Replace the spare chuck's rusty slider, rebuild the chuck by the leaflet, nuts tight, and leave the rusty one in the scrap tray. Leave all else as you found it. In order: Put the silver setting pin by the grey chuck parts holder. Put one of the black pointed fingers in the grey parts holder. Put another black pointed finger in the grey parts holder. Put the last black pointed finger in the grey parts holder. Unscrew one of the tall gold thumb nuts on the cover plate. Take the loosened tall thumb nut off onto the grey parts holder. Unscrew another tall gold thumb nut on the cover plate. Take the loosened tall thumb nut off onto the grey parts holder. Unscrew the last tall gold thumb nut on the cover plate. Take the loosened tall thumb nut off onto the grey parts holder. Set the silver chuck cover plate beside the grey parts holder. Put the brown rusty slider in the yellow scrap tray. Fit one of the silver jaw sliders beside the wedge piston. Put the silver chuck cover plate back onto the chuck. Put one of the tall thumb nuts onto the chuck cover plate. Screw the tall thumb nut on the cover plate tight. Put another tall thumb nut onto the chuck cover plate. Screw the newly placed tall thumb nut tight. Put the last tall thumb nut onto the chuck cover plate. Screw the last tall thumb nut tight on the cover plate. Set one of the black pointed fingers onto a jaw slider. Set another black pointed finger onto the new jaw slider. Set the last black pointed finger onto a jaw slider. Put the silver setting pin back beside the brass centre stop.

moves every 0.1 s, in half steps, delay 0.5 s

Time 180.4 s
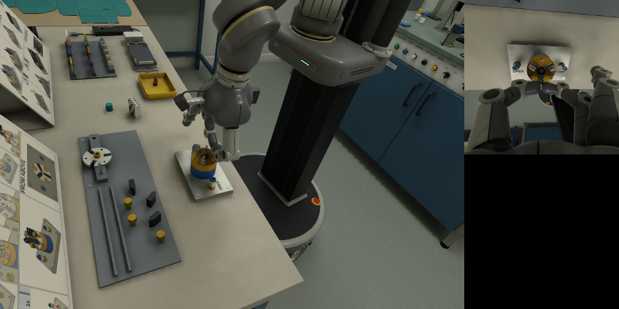C541 R507607373495600505459493591001t500486658i530600675m500510660r470594676e554471428

hold
hold
Rt500502499m500496498
Rt500500501m500499500
Rt500498500m500502500
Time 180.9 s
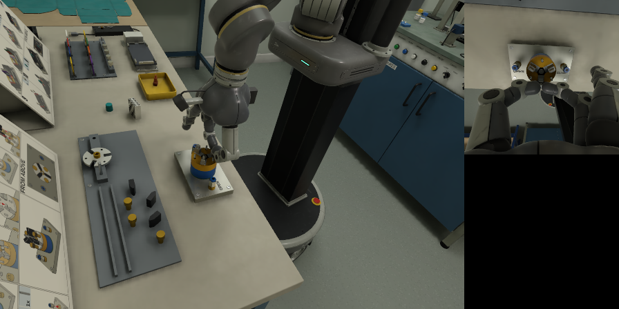C541 R507608373496600501459497591001t500486658i530600675m500510660r470594676e553471430

Rt500497500m500503500
Rt500495500m500505500
Rt500493500i500507496m500507500r500509496
Rt500495500i500514491m500506500r500519490
Ri500519487r500520489
Rt500499500r500516489
Ri500512491r500512490
Ri500507494r500509492
Rr500507494
R498492500i500502498r500504497
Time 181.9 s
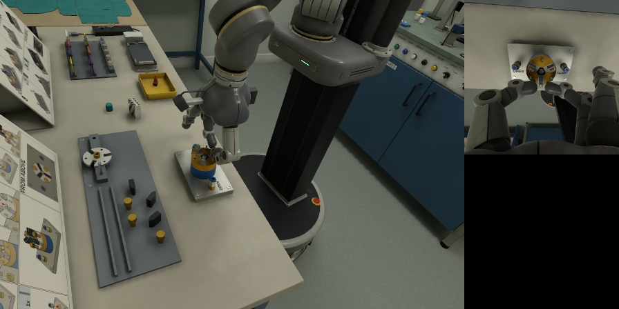C541 R507608373496600501459497591014t500479658i530606671m500517660r470602673e553471430

R498480500
R500476502500500498500i500501499
R500484502500500496500
R498494500498500496500
R498498500498500496500
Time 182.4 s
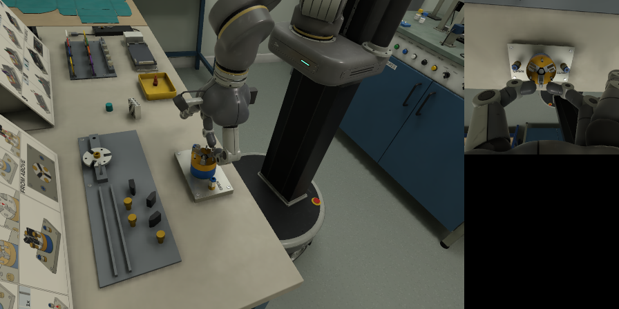C541 R507608373496600501459497591017t500478658i530623658m500519660r470622658e553471430

hold
R500500500500500498500
hold
hold
hold
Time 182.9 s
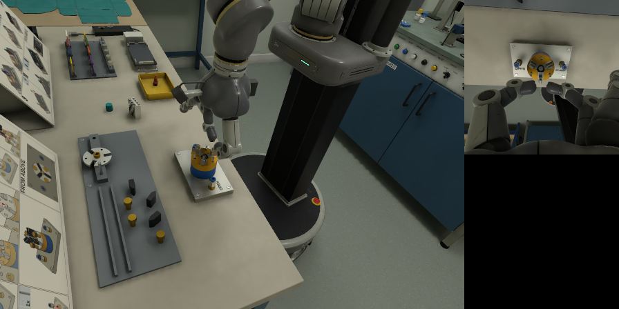C541 R507604374498600500459499591017t500478658i530624657m500519660r470624657e552469432

Rt500498503m500503503
R500500500t500483514m500518514
Rt500460521m500544521
Rt500443516m500559515
Rt500447506m500552504
Rt500463498m500532497
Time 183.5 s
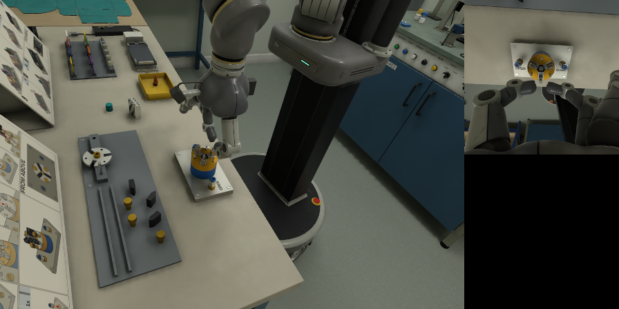C541 R507604374500600500459500591017t500478658i530624657m500519660r470624657e552469432

Rt500480496
hold
hold
R494482500500488500500t500507500m500492500
R486464499500474500500t500511500m500489500
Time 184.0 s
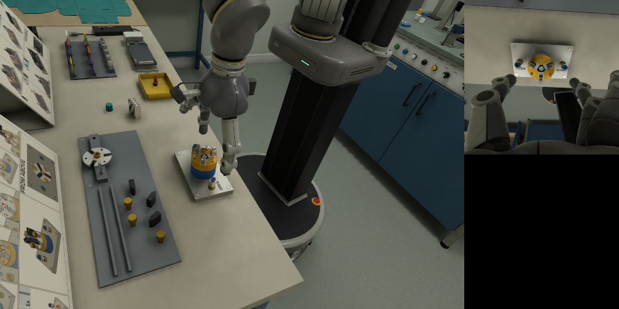C541 R507604374500600500459500591126t500427680i530624657m500576681r470624657e552469432

R474464500500452500500t500510499m500489499
R464474499500430500500t500509499m500490499
R458486497500420500500t500507499m500489499
R456494497500416500500t500507500m500488500
R456498497500414500500t500507500m500488500
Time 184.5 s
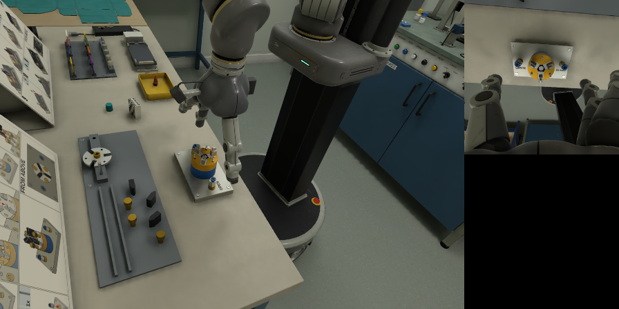C541 R506603373500600500455500589152t500410677i530624657m500588679r470624657e552469433

R456502497500414500500t500507500m500487501
R454504497500414500500t500507499m500487500
R454506499500416500500t500508499m500488500
R456510499500416500500t500508500m500488500
R456510497500416500500t500509500m500495500
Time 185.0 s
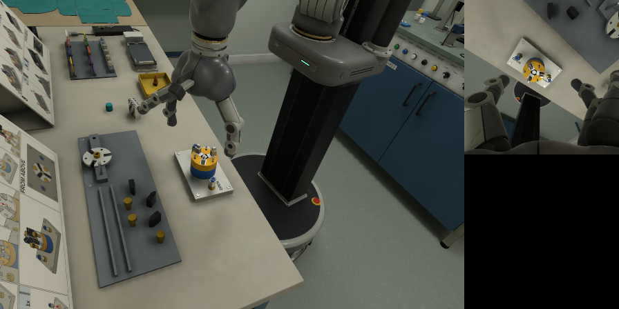C541 R497596373499600500410500543121t500424676i530624657m500569678r470624657e544469437

R456510497500416500500t500510500m500495500
R456512499500414500500t500510500m500496500
R456512499500414500500t500510500
R456514497500416500500t500510500
R456514497498416500500t500501500m500497500
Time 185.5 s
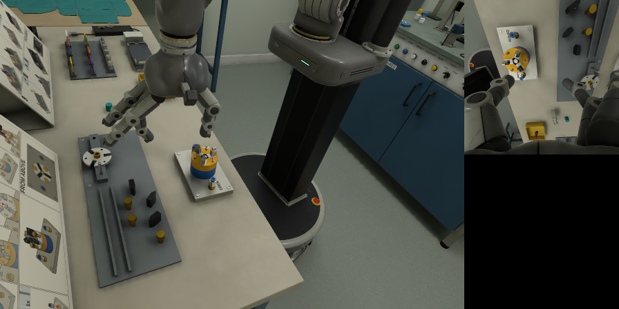C541 R484598372500600500408500462093t500435676i530624657m500551678r470624657e533473439

R456514499498414500500t500503500i500497503m500492499r500497503
R456516499500414500500t500500499i500501500m500499500r500501500
R456518497500416500500t500505500i500499501m500497500r500499501
R456518497500416500500i500501499m500504500r500501499
R456516497500414500500
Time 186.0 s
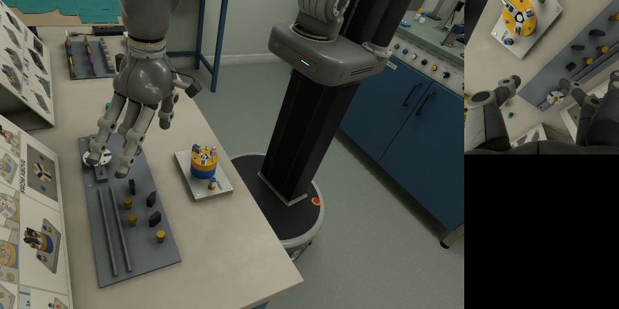C541 R472601372500600500466500406074t500448676i530624657m500545678r470624657e520481441

R456518497498416502500i500504497r500502498
R456520497498416502500
R456520499500416500500i500502498
R460518499500422500500r500503497
R470516498500442502500
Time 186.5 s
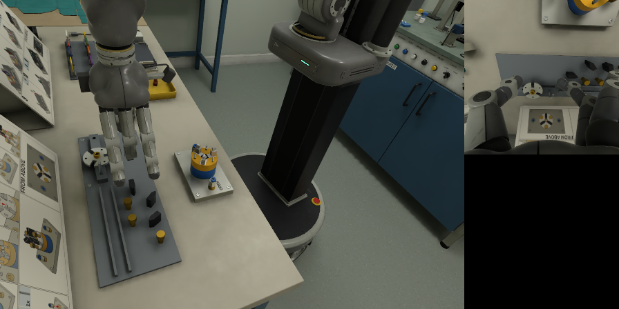C541 R459606371501600500547500412066t500452676i530622659m500541678r470623659e509490443

R480510497498462502500
R490504499498482500500
R496500500500496500500
hold
hold
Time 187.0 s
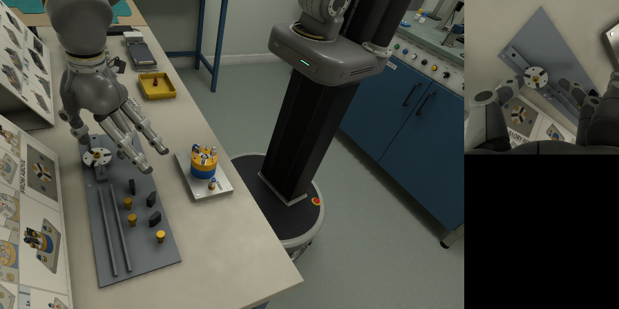C541 R447611371501600500596499473067t500453676i530625657m500544678r470622659e500502444

hold
hold
R502514500
R502526500
R500528500e490516501
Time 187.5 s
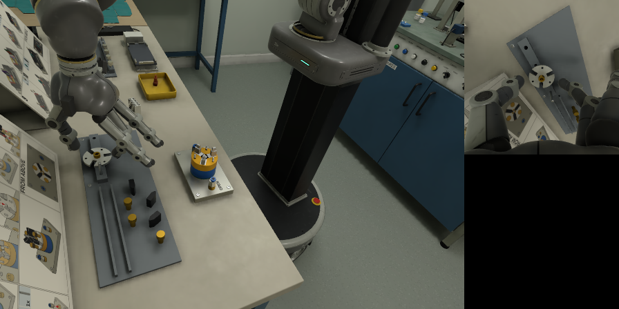C541 R444612371500600500600500491067t500453676i530625657m500544678r470622659e498505444

R500520500e492512503
R500510500
hold
R500500500
hold
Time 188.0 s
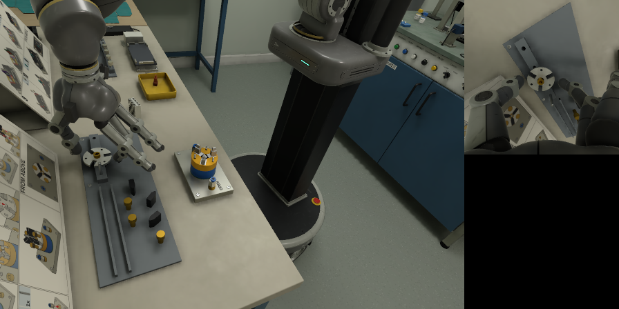C541 R445616371500600500600500491067t500453676i530625657m500544678r470622659e498506443

R500500500
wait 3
Rt500505500m500495500r500502498
hold
Rt500505500
Rt500505500m500495500r500503497
Rt500505500m500495500
Rt500505500m500495500
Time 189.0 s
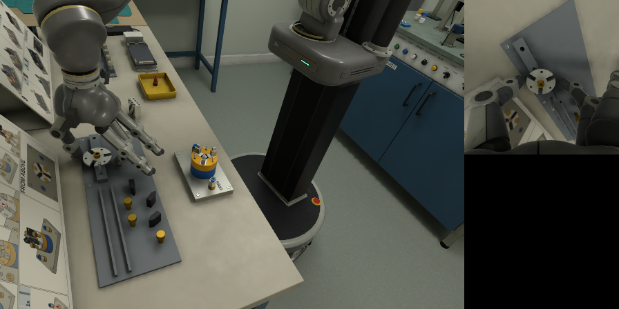C541 R445618371500600500600500490067t500453676i530625657m500544678r470622659e497508443

Rt500502500m500498500
Rt500504499i500496503m500493499r500502498
Rt500506499i500493506m500490498r500497503
Ri500493506r500493505
R502488500t500507499i500492506m500490498r500492506
R504468500i500492506r500492506
R516448501i500492506r500492505
R540434501i500492505r500493505
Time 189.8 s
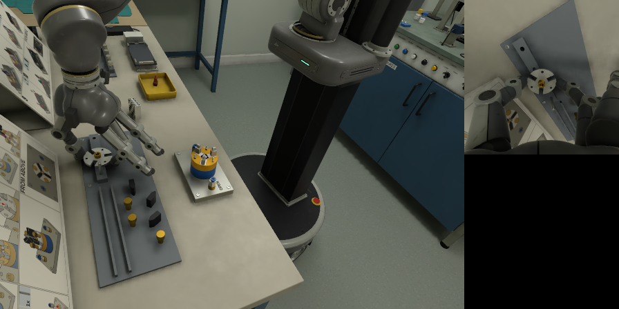C541 R445618371500600500600500490054t500460676i530624658m500538678r470620661e497508443

R564434501i500492505r500496502
R580444500i500492505r500496502
R590458499i500492505r500500499
R594468501
R596476501
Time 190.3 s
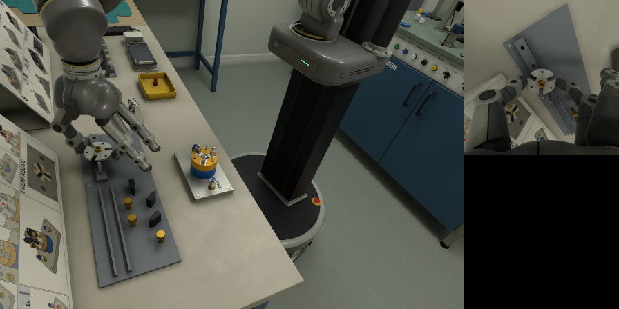C541 R446612370500600500600500490053t500461676i530612667m500537678r470610669e498503445

R598482501
R598490501
R600498501
R590508501
R576520502
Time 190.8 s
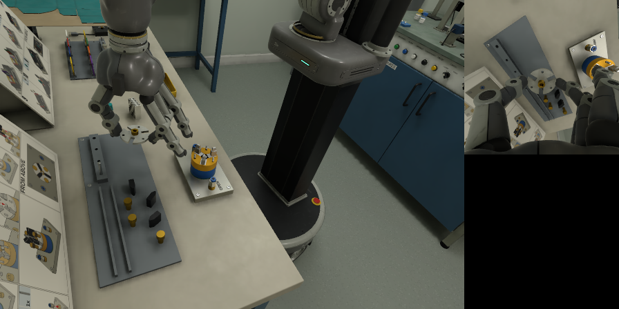C541 R468598371500600500600500490053t500461676i530601674m500537678r470601675e509485450

R552526502
R524524500
R506516500
hold
hold
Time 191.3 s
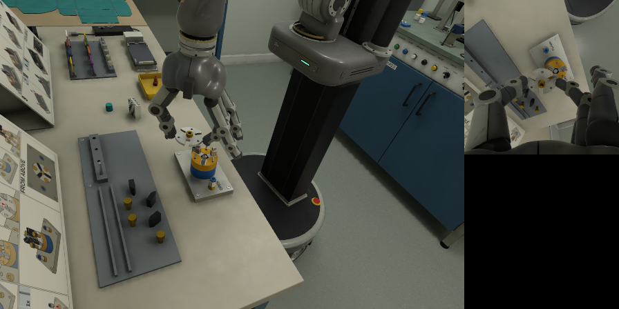C541 R495596371500600500600500490053t500461676i530599675m500537678r470601674e520475451

hold
hold
R500500500
hold
hold
